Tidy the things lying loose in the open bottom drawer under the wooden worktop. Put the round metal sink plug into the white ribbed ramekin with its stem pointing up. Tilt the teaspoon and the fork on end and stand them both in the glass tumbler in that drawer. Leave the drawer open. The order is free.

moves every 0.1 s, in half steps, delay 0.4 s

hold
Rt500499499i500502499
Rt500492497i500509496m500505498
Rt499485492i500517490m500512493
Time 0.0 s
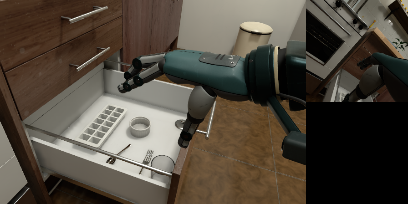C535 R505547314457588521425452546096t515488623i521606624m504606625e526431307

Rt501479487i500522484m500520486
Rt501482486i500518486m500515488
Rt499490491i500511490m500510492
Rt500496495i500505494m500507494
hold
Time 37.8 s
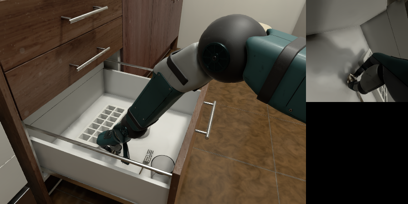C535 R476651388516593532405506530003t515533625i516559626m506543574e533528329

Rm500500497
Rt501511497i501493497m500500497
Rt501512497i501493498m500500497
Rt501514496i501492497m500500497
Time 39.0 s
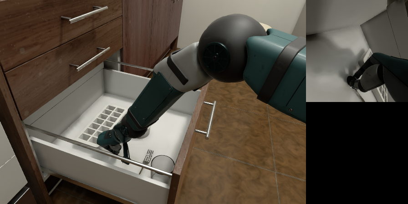C535 R476651388516593532405506530000t515537625i517551625m506543567e533528329

R500496500t502513496i502488495m500501499
R500490500
R500482500t502511497i501489496m500501499
R499476498t501507498i500493498
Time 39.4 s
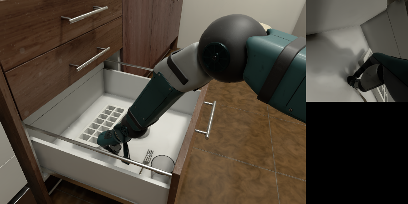C535 R476651388516593532405506530000t515538624i517552626m506544564e533528329

R500468500t501506498i500494498m500500501
R500462500m500500502
R500460500t502507498
R500464500t502509497i500497499m500500502
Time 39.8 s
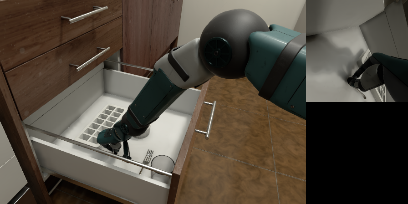C535 R476648388516593532405506530000t515538625i517552626m506545563e533526329

R500476500
hold
hold
hold
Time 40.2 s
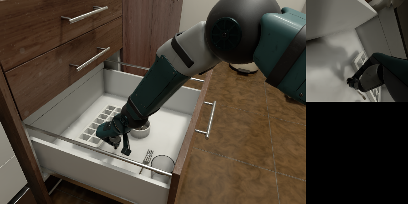C535 R476641388516593532405506530000t515536625i517550625m506545565e534520328

R504484502500498496500
R509470504498496492500
R513466506497494488500
R518474508494490482500
R524478509494486478500
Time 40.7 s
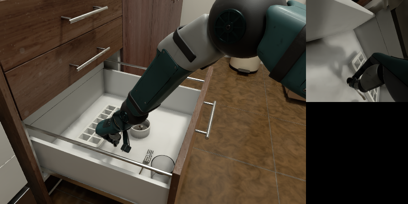C535 R476639388517593532405507530000t515536625i517550625m506544566e534517327

R527480507492484475500
R529480506488480472500
R530480503487478470500
R530478499485478471500t502510498
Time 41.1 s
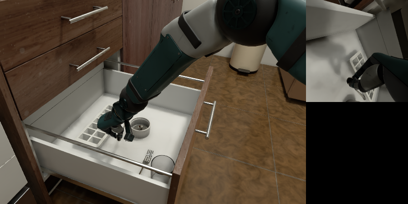C535 R479632389524592531404517524000t515536625i517550625m506544566e536512327

R529478494485478474500
R529476490485476474500
R527476486483474475500
R525474483481474476500i501495498
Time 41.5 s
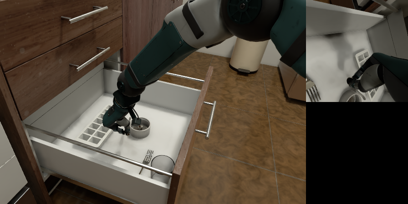C535 R486628390538588528408538507000t515536625i517550625m506544566e538511328

R524474479481474479500t503511496i501494498m500500499
R523472477481474479500t503512496i501492498m500500498
R525472476479474480500t503514495i501492497
R525470476479474480500t503515495i502491497m500500498
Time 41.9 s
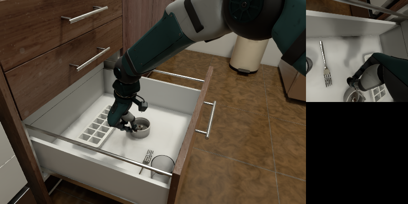C535 R492623387549583526417553486000t515537625i517551625m506545566e538511328

R524470474477474481500i502489496
R522470475475476482500
R525472476476476484500i501487495
R526472478475476485500i501488495
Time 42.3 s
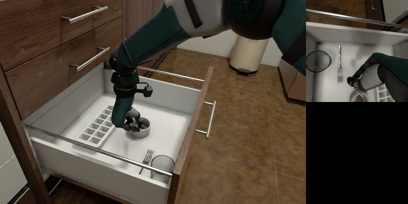C535 R498617382556579525430561462000t515538625i517552626m506545564e538510328

R527472479473476486500
R527476479473476486500
R527476479471476487500
R526478480470478488500
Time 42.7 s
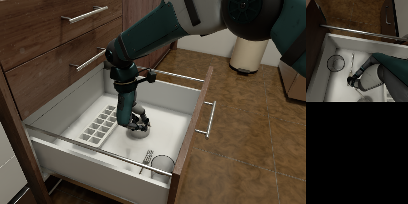C535 R503610377561576523447560440000t515538625i516552626m506545563e538511328

R526480480470478488500
R524484481469480491500
R525486483469480491500
R525490483467482492500
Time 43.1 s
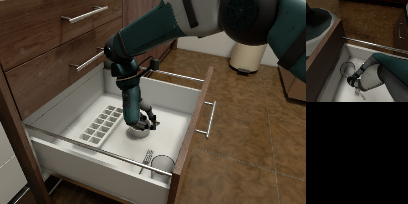C535 R509605372564574519465550421000t515539625i516552626m506545563e537513329

R523494484467482492500t502511496i502490497m500501499
R520498486468484493500t502512496i502489496
R520500486473488493500t502509497i502492497
R516504488478492494500t502506498i501494498m500500501
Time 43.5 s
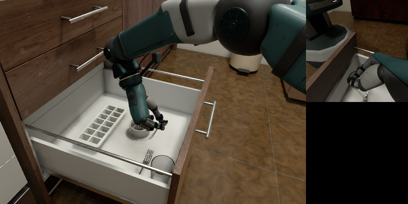C535 R515601369567573512481533407000t515539625i516552626m506545563e537517330

R514510492482494497500m500499502
R514516492486496499500m500499503
R514518492490498499500
R509512495
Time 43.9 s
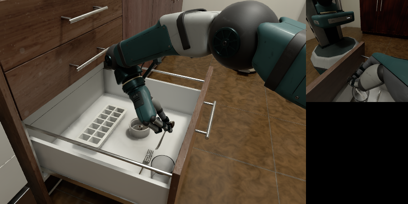C535 R519601365569572504492513401000t515539624i517552626m506545562e537524332

R503504498497500499500
hold
R500500500500500500500
R500502500
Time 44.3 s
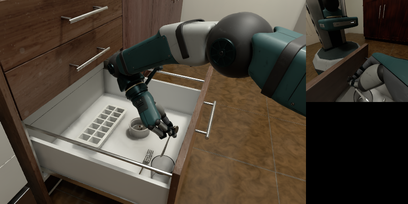C535 R522604363570571499496503400000t515538625i517553626m506544565e537528333

R500510500
R500520500498498501500
R500530500497498502500
R500536500497496502500
R503544501498496504500
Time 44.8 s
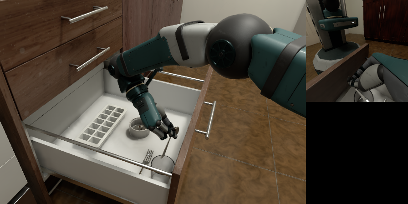C535 R522604363570571499496503400000t515538625i517553626m506544565e537529333

R503552501496496505500
R504554502
R504550502497498502500
R504538502
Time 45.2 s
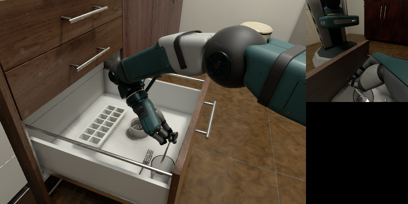C535 R522610363570572499497501400000t515538625i517553626m506544565e537534333

R503528501
R501520502498500501500
R501514502
hold
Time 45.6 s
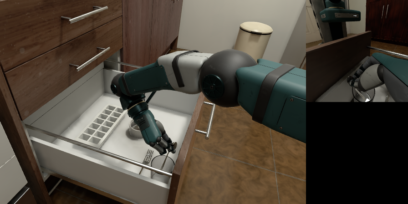C535 R523621364568573498499498400000t515538625i517553626m506544565e537544334

hold
hold
Rt500503499i500497499
Rt501500500i500499500
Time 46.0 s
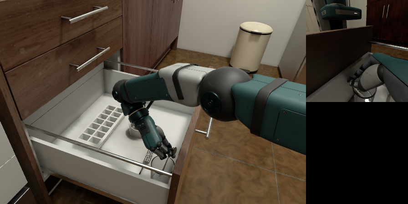C535 R524626364567574497499497400000t515538625i517553626m506544565e538551333

Rt500498500i500502500
Rt500496500i500504500
Rt500490500i499512499m500500502
Rt500485499i498520498m500499505
Rt500490499i498518499m500499507
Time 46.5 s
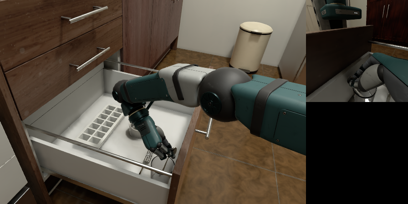C535 R524626364567574497499497400000t515537625i516553626m506544565e538551333

Rt500496500i499508500
Rt500501500m500499503
Ri500497500m500500502
hold
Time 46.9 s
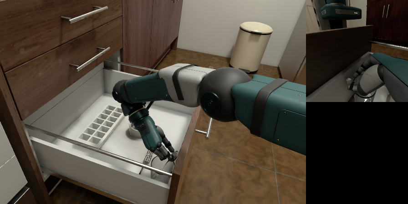C535 R524626364567574497499497400013t515526624i516565625m506544568e538551333

R499500503501500502500m500501502
hold
R499500503
R499500503
hold
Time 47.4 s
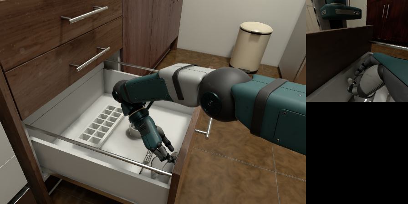C535 R524626364567574497499497400016t515525624i515569626m506543573e538551333

hold
hold
R492494502505500501500t500488500i500512500
R484486505509500504500t500476500i500524500
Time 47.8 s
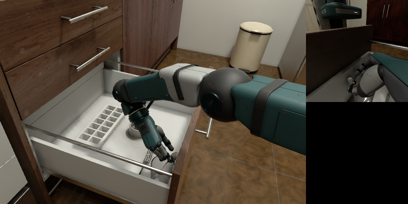C535 R523626365567574498499497400016t515525624i515569625m506544574e538551333

R481482507515502505500t500467500i500533499
R481486507516504504500t500473499i500526498
R480488509521508504500t500483498
R477490512527512503500
R477494512532516502500
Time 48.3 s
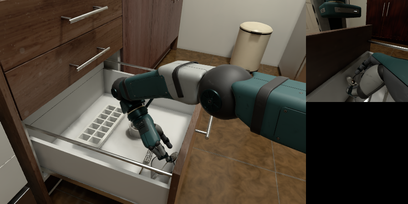C535 R522624365566575500499501400031t515516625i515579626m506544574e537548333

R478500510532520502500
R481504511532522502500
R484506512532524502500
R486506511530526503500
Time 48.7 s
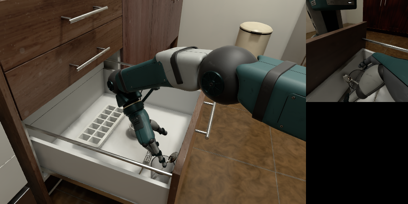C535 R517622367564576508493516402071t515488623i515605624m506544574e536540333

R486508511531526505500
R486508511529528506500
R487508513526528505500
R487508513525530506500
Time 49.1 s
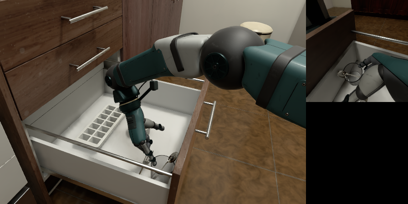C535 R512623370566574515475540412071t515488623i515605624m506544574e535530332

R487508513526530508500
R486508511524530509500
R486508511524530509500
R488508512522530510500
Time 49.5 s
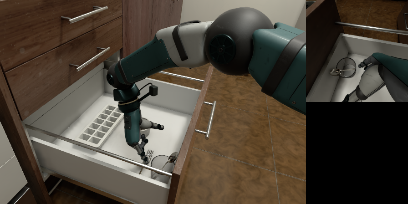C535 R509624372566573517459554426071t515488623i515605624m506544574e536525331

R488508512523532512500
R488510512522532513500
R487508510519532512500
R488510512517532513500
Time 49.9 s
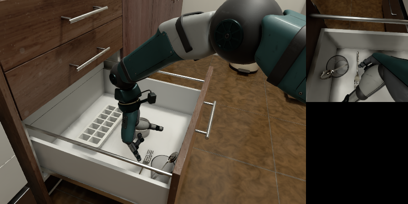C535 R506626374566574515442563448071t515488623i515605624m506544574e536520330

R488510512518532515500
R490510511516532516500
R489508509516532516500
R489510509515532517500
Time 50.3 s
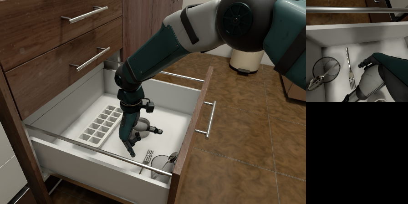C535 R503628377562578510426563477071t515488623i515605624m506544574e538514330

R491512508516532519500
R491512508514532520500
R492512507512532521500
R492514507512532521500
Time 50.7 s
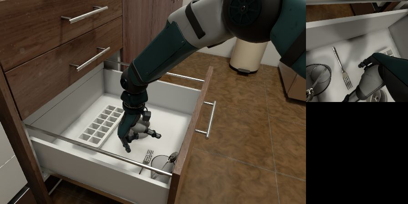C535 R501630378556582507417556500071t515488623i515605624m506544574e539511330

R491512505510532522500
R493512504510530522500
R495514503510530524500
R494518501510530524500
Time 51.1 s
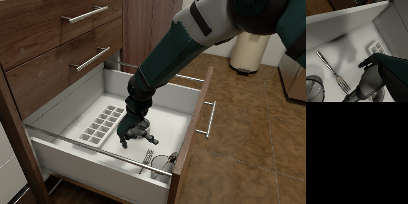C535 R498633380546589503414544525071t515488623i515605624m506544574e540509329

R493520500508528525500
R495524499508528525500
R496530498505526525500
R500538496505520520500
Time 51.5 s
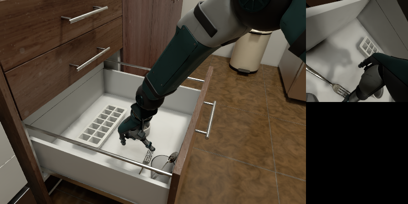C535 R496636381531595501416527548071t515488623i515605624m506544574e541508329

R501544495506516518500
R501540495503510512500
R502532496501504506500
R501520497
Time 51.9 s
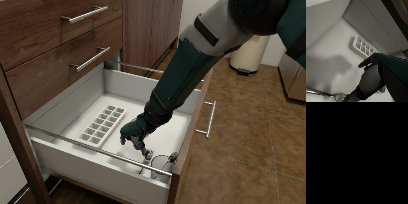C535 R495641381513599501425509565072t515488623i515605624m506544574e541510330

R502512499
R500506500500500500500
R500502500
hold
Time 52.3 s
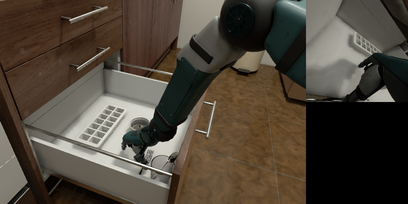C535 R495650380504600503430501571072t515488623i515605624m506544574e539517332

hold
hold
hold
hold
hold
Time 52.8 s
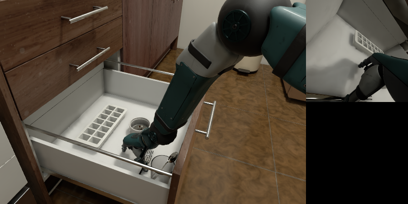C535 R495651380504600503430501571072t515488623i515605624m506544574e539518332

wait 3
R500500500501500502500t500510501i500495501
R498500501503498501500t500517501i500488501
R497500506503496498500i500487501
R494500513503496498500t500506500
R491500517505494497500t500503500i500502499
R490500518506490494500t500508500i500496500m500500499
R489500521508488493500t500503500i500497500m499500500
R491500519508488493500t500505500i500495500m500500499
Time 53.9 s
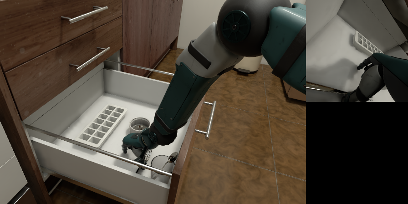C535 R494651380504600505429500570051t515502624i515593626m506544574e539518332

R491500517506488494500t500498500m500500501
R493498511507490496500
R495498508
R499500503
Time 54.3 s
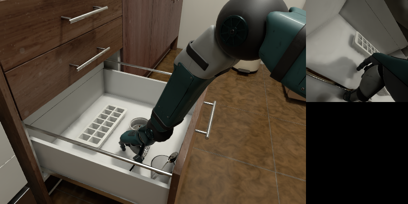C535 R492651384507599509424499566044t515508624i515589625m506544574e539520333

Rm500500499
hold
Rt500506500i500494500
R501500497502496499500t500512500i500488500
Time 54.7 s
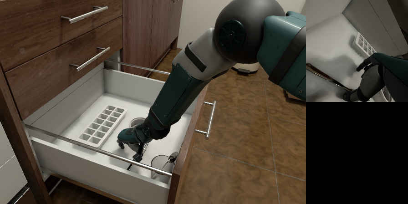C535 R491651387510599514420499560044t515506624i515588625m506544575e539522333

R501498497505494497500t500512500i500488500
R501498497507490496500t500511500i500488500
R501500497509488495500t500509500i500488500
R500500496510484494500t500508500i500488500
R500500496512482493500t500509500i500494500
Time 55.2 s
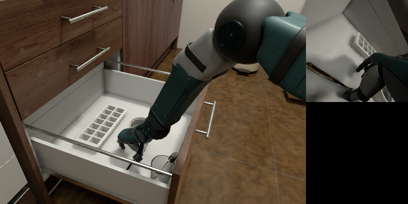C535 R491651387510598515420499560037t515511624i515582625m506544574e539522333

R501500497512484493500t500499500
R501500497511486496500t500504499i501494499m500500499
R502502496510490497500t500503500i500498500m500500501
R501502497506494499500m500500501
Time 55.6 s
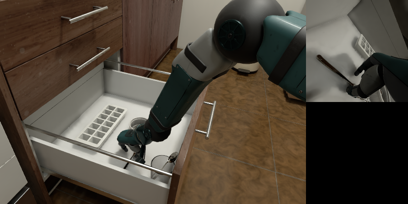C535 R491651387512597523414499551016t515524624i515566626m506544574e538521332

R500502500503496498500t500503500m500500501
R500504500t500503499i500497499
R500504500500500500500t500502500i500501500
Ri500501500
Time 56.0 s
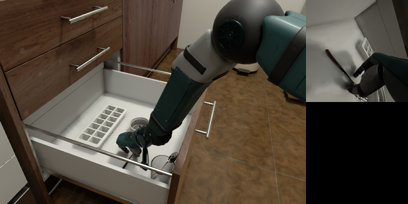C535 R492651386513594531410498543011t515527624i516562625m506544573e538521332

R500502500
Rt501502500
R499502498t500505500i500496500
R498502489
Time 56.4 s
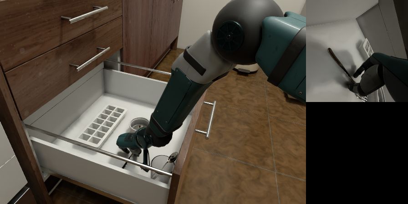C535 R492651386513594532409498541008t515529624i515562625m506544574e538522332

R499500482500498500500i500495500
R499500487t501505500i500495500
R499500494t501504500i501495500
Rt501504500i501495500
Rt501504500i501494500
Rt500501499i500497499
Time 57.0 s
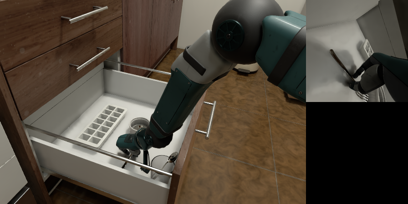C535 R492651384513594532409498541002t514534624i516560625m506544574e537521332

Rt501505498i501494497m500500498
Rt501506498i501493497m500500497
Rt501506498i501497498m500500497
Rt500504499i500498499m500500497
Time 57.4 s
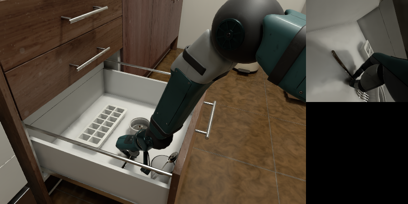C535 R491651384512594532409498540000t515537625i516556626m506544574e537521331

Rm500500497
Rm500500497
R498494501
R499488503
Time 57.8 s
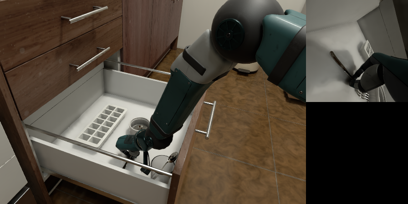C535 R491651384512594532409498540000t515537624i516554626m506544572e537521331

R501480502
R502476503
R503466510500502500500
R504460514
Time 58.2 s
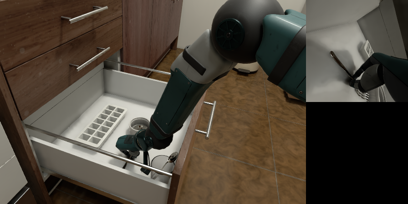C535 R491651384513594532409498540000t515537624i516555626m506544569e537520331

R507460517500504500500
R507466517
R505478513
hold
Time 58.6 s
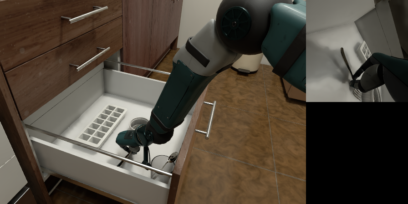C535 R492646385513594532409498541000t515537624i516555626m506544568e538516331

hold
hold
R501482497498498497500
R501466495496496493500
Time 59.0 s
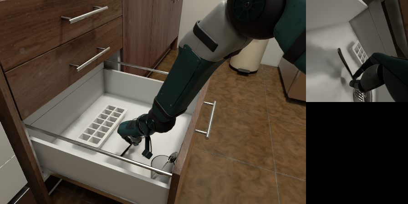C535 R493639388513594532409498542000t515537624i516555626m506544568e540511330

R503464494496492489500
R507472491493490483500
R509474488490486478500
R510474485487484475500
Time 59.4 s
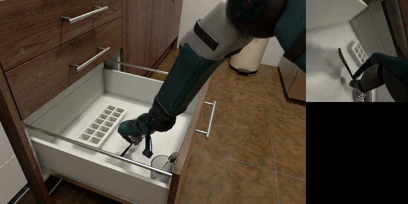C535 R493638388514594532409499542000t515537624i516555626m506544568e541510330

R510476482485480471500
R510478482483480471500t501504499m500500499
R510480482483478471500t501505498i501495498
R512480481482478473500t501504499i500496499m500500498
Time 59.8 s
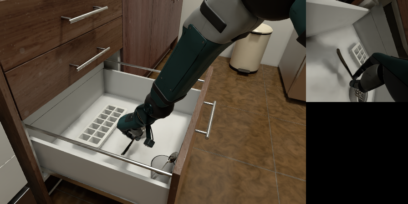C535 R495631386522593528407512535000t515537624i516555626m506544568e542503328

R512480481482478473500i500497499m500500499
R512480481480476474500i501496499
R512482481480476474500t501505499i501495498
R512482481479476476500t501504499i501496499
